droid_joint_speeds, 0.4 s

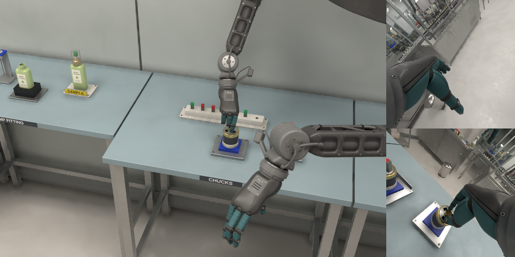R joints -43 47 -12 94 -79 20 89, 181 -350 102, 2 0 -100, 66 75 1, 11, tips 15 29 124, 15 65 125, 6 45 63, -10 43 55. L joints 25 12 -37 83 2 -66 38, 599 95 292, 0 0 -100, -100 0 0, 96, tips 15 12 123, 21 -106 124, 4 -106 125, -13 -107 122. Torso joints 747. Base. Camera 1210 593 1171, -53 -59 -61, -74 67 0

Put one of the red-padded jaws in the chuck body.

[-0.18, 0.17, 0.28, 0.00, 0.27, 0.52, -0.61, 0.86, 0.000, 0.000, 0.000, 0.000, 0.003, 0.000, 0.000, -0.002, 0.016, 0.000, -0.002, 0.013, 0.00, 0.00, 0.00, 0.00, 0.00, 0.00, 0.00, 0.00, 0.000, 0.000, 0.000, 0.000, 0.000, 0.000, 0.000, 0.000, 0.000, 0.000, 0.000, 0.000, 0.000, 0.000, 0.000, 0.000]
